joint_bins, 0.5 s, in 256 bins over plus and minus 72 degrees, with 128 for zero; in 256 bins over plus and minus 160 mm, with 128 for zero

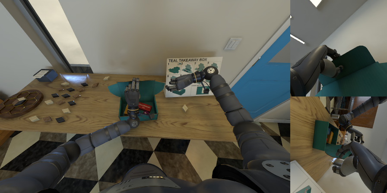R joints 35 43 -19 87 106 -80 -129, 576 -223 183, 65 50 -57, -61 80 0, 35, tips 15 22 124, 24 72 125, 6 72 125, -10 40 66, -22 39 60. L joints 33 19 -72 95 -106 -72 114, 544 -5 263, 97 -12 20, 20 -3 -98, 11, tips 15 -35 123, 23 -64 125, 6 -58 123, -10 -41 57, -21 -41 52. Torso joints 786. Base. Head -6 49. Camera 127 -9 615, 65 -7 -76, -11 -99 0

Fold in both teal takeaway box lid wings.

128 128 128 128 128 128 128 93 128 128 128 128 128 128 128 128 128 128 128 128 128 128 128 125 128 127 128 127 126 127 0 128 129 129 127 130 128 128 131 127 128 127 127 128 127 127 128 128 128 128 128 128
